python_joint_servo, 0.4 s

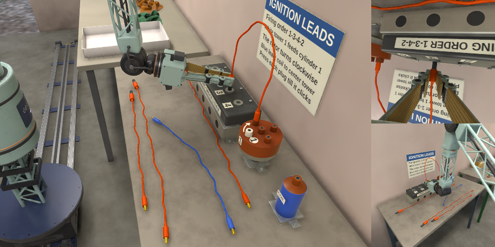R joints 19 50 126 -3 -73 0, 922 -285 161, 94 -26 -22, 27 96 0, 19. Torso joints 150. Camera 539 -1132 712, 20 74 -64, 97 -26 0
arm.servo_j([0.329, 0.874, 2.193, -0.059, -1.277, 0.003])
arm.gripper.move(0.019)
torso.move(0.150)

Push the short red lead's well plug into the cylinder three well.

arm.servo_j([0.330, 0.906, 2.185, -0.059, -1.301, 0.001])
arm.gripper.move(0.000)
